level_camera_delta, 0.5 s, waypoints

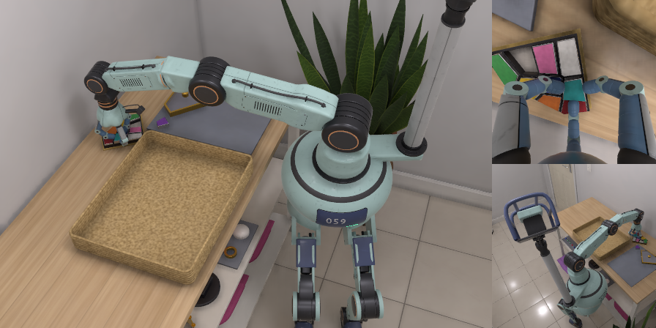R -455 1222 1356, 1 100 7, -46 7 -89, 28, tips 0 -24 133, 20 11 133, -17 9 132. Base. Camera 1241, -3 71 71, 100 4 0

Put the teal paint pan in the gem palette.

R500501501496500498485t500506497i493493495m503498499 B500500500
